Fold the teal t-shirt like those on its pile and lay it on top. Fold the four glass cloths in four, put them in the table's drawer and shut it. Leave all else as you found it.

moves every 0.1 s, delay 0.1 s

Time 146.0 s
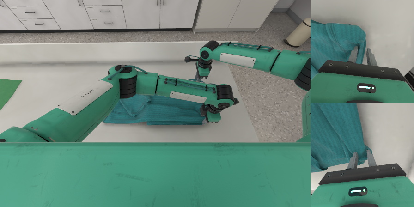C561 R558658380500600500500500600029e618571315 L558658316500600500501500400028e466591323 E500560

R495478498500505500500 L495479500500495500500
R493474497500507500500 L493475501500493500500
R491478497500510500500 L491478501501490500500e493490506
R489483497500512500504 L489483501500488500504e491493506
R486486497500514500500 L486486502500486500500
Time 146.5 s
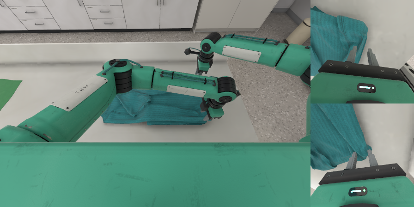C561 R555647380499600500515500599039e619567315 L555647317500600501515500401039e463588326 E500560

R484488497500515500500e492495507 L484488501500485500500
R481488496500514500500 L481488501500485500500
R479488495500514500504 L479489501500486500504
R476490494500515500500 L476491502500486500500
R474492495500515500500 L474492503500485500500
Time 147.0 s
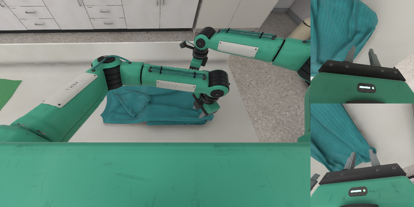C561 R547641378499600500539500592043e616565317 L547641318501600501539500408042e454586329 E500560

R471494495499514500500 L471494503500485500500
R470495494499514500500 L470496502499486500500
R475496495500511500500 L475497501499489500500
R482498496501507500503e487499508 L483498501500493501503
R491499497500504500500 L492499500500496501500
